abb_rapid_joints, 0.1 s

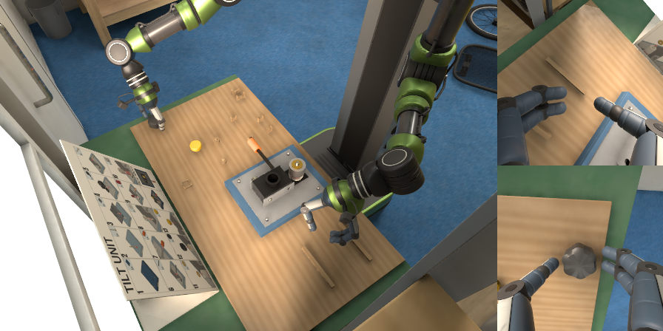R joints 8 43 33 38 -90 69, 674 -240 37, 0 0 -100, 14 -99 0, 61, tips 0 -40 145, 12 39 146, -12 38 146. L joints 34 -10 110 53 -72 79, 500 378 102, 51 15 -85, 57 -79 21, 34, tips 0 26 130, 12 -25 130, -12 -25 130. Torso joints 686. Base. Camera 792 575 886, -27 -49 -83, -85 53 -4
T_ROB_R: MoveAbsJ [8.4,43.2,33.1,37.9,-89.5,68.6], vmax, fine, tool0;
T_ROB_R: g_MoveTo 61.3;
T_ROB_R: Set_thumb [0.0,-39.7,145.4];
T_ROB_R: Set_index [11.5,39.1,146.0];
T_ROB_R: Set_middle [-11.5,38.2,146.3];
T_ROB_L: MoveAbsJ [34.3,-9.6,110.2,52.5,-72.2,79.5], vmax, fine, tool0;
T_ROB_L: g_MoveTo 34.1;
T_ROB_L: Set_thumb [0.0,26.4,129.7];
T_ROB_L: Set_index [11.5,-24.8,130.2];
T_ROB_L: Set_middle [-11.5,-24.7,130.4];
Set_torso [685.6];
Set_base [0.0,0.0,0.0];

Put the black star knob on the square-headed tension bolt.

T_ROB_R: MoveAbsJ [8.4,43.2,33.1,37.9,-89.6,68.7], vmax, fine, tool0;
T_ROB_R: Set_thumb [0.0,-40.0,145.5];
T_ROB_R: Set_index [11.5,39.4,146.0];
T_ROB_R: Set_middle [-11.5,38.6,146.3];
T_ROB_L: MoveAbsJ [36.1,-9.5,104.9,56.9,-62.6,71.2], vmax, fine, tool0;
T_ROB_L: g_MoveTo 34.7;
T_ROB_L: Set_thumb [0.0,27.2,129.6];
T_ROB_L: Set_index [11.5,-24.9,130.1];
T_ROB_L: Set_middle [-11.5,-24.9,130.3];
Set_base [0.0,-0.2,0.0];
